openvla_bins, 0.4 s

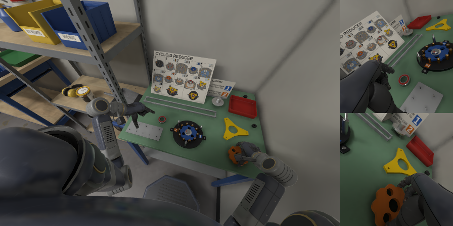R 364 219 602, -1 59 80, 26 -78 57, 64, tips 15 -7 124, 15 99 125, 6 43 68, -10 40 60, -21 39 55. L -131 33 614, 26 59 76, -70 66 -27, 72, tips 15 13 123, 15 -105 124, 6 -43 74, -10 -40 66, -21 -39 60. Base. Head 16 54. Camera 643, 0 -59 -81

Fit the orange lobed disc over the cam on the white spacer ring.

92 93 111 128 103 93 129 128 128 128 128 128 128 128 128 125 128 128 127 127 129 126 128 128 128 128 128 128 191 128 128 128 128 128 128 128 128 128 128 128 128 128 128 128 128 128 128 128 128
